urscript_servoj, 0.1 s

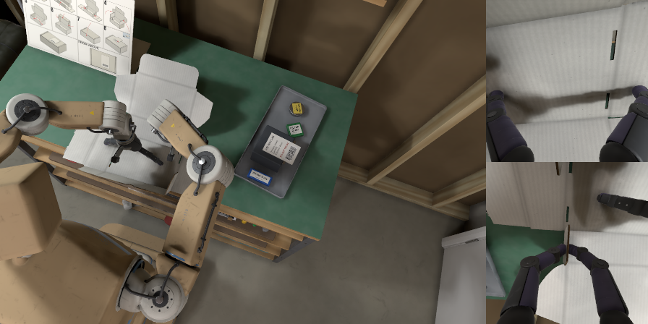R joints 101 4 -111 73 -68 5 65, 491 -110 76, 20 2 -98, -9 100 0, 0, tips 0 -7 145, 0 5 146. L joints 90 -10 -114 60 -68 11 71, 421 46 -4, 0 -1 -100, 2 100 -1, 126, tips 0 101 126, 0 -103 128. Torso joints 490. Base. Camera 39 -371 1230, 37 3 -93, 32 -94 9
servoj([1.7661, 0.0765, -1.9388, 1.2794, -1.1896, 0.0797, 1.1392]) # right
rq_move(255) # right
set_thumb([0.000, -0.007, 0.145]) # right
set_index([0.000, 0.005, 0.146]) # right
servoj([1.5764, -0.1667, -1.9881, 1.0438, -1.1906, 0.1857, 1.2315]) # left
rq_move(0) # left
set_thumb([0.000, 0.101, 0.126]) # left
set_index([0.000, -0.103, 0.128]) # left
set_torso([0.490])
set_base([0.000, 0.000, 0.0000])

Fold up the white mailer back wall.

servoj([1.7687, 0.0785, -1.9374, 1.2845, -1.1892, 0.0744, 1.1424]) # right
set_thumb([0.000, -0.006, 0.145]) # right
set_index([0.000, 0.004, 0.146]) # right
servoj([1.5605, -0.1812, -2.0024, 1.0156, -1.1869, 0.1889, 1.2297]) # left
set_thumb([0.000, 0.098, 0.129]) # left
set_index([0.000, -0.099, 0.131]) # left
set_base([0.000, 0.000, 0.0001])
